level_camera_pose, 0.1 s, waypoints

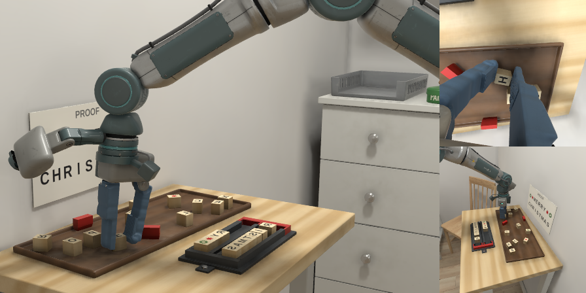R -174 367 1022, -8 99 -6, -79 -10 -60, 27. Camera 394, 0 20 98, 100 -1 0
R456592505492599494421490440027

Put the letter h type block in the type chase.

R456592505492599494421490439015
